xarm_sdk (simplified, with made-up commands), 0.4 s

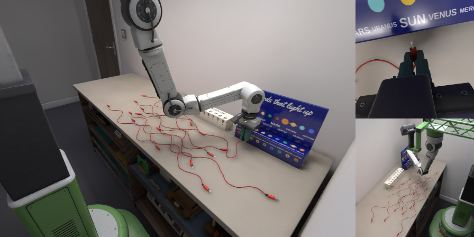R 684 -270 58, 6 0 -100, 0 -100 0, 10. Base. Camera -31 -606 576, 57 66 -50, 76 -65 0
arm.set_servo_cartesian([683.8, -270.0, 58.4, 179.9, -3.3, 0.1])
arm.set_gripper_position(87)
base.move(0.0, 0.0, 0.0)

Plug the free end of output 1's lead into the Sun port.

arm.set_servo_cartesian([694.2, -266.6, 50.2, 180.1, -3.3, 0.5])
arm.set_gripper_position(0)
base.move(0.0, 0.2, 0.0)
